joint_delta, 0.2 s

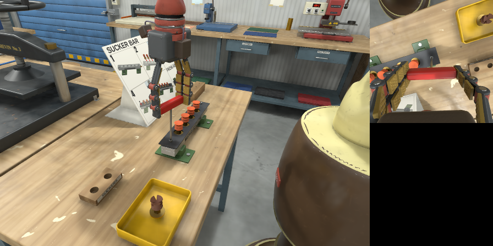R joints -7 1 32 101 0 46 -149, 520 59 182, 0 -1 -100, 41 91 0, 88. Torso joints 256. Camera 368 554 445, 19 -83 -53, -97 -24 2

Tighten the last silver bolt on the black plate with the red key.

R499501500500500499380488
